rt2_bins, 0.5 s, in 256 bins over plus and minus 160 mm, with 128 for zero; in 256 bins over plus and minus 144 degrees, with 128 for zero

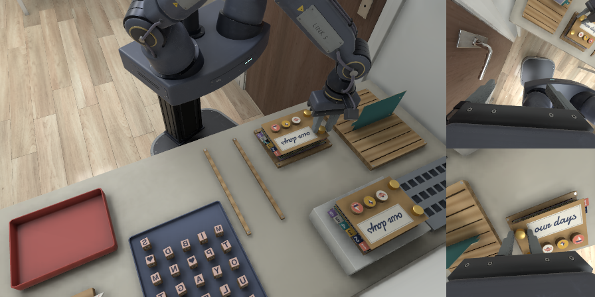R 510 -8 62, -1 0 -100, -60 -80 1, 28. L 273 270 355, 0 0 -100, 0 -100 0, 110. Base. Camera 677 -570 668, -41 42 -81, 71 70 1

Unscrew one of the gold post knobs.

0 128 128 128 128 128 72 190 128 128 128 128 128 128 0 128 128 128
